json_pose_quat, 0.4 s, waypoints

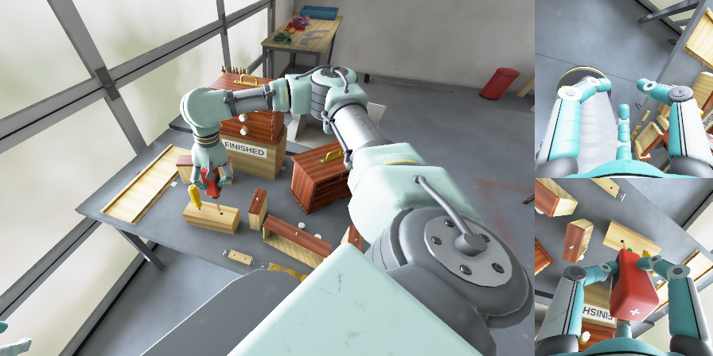R 517 -207 1033, 4 5 -100, 85 53 6, 36, tips 0 -18 145, 26 15 146, -26 14 145. L 405 269 1050, 28 -14 -95, 95 -8 29, 43, tips 0 30 147, 26 -15 147, -26 -15 147. Base. Head -40 47. Camera 88 -51 1511, 52 -44 -73, -64 -77 0
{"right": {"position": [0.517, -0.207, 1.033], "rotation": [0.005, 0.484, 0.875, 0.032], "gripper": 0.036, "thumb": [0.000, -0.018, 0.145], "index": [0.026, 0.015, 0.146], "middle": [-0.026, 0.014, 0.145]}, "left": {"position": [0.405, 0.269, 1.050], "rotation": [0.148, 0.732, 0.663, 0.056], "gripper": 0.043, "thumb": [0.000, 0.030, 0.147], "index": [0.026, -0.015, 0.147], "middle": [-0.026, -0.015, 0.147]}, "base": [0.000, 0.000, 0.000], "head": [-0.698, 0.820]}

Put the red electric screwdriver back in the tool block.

{"right": {"position": [0.517, -0.209, 1.032], "gripper": 0.020, "thumb": [-0.002, -0.014, 0.143], "index": [-0.001, 0.008, 0.134], "middle": [0.004, 0.008, 0.132]}, "left": {"thumb": [0.000, 0.029, 0.146], "middle": [-0.026, -0.015, 0.146]}, "head": [-0.696, 0.820]}
